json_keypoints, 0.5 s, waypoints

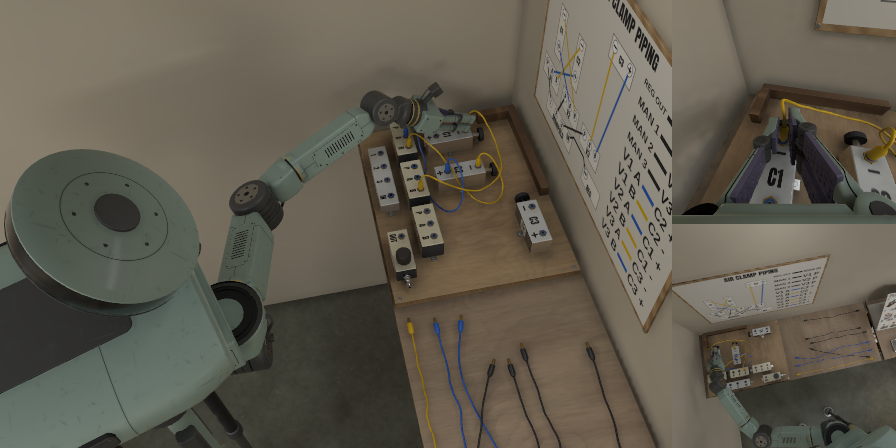R 942 355 102, 85 -15 -51, -15 -99 3, 11. Base. Camera 244 -646 1326, 19 58 -80, 88 -45 -12
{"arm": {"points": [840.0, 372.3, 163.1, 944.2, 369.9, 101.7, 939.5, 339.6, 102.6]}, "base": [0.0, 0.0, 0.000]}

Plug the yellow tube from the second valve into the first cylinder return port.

{"arm": {"points": [838.4, 373.3, 143.2, 942.7, 364.7, 83.7, 939.5, 344.9, 84.4]}, "base": [0.0, 0.2, 0.000]}
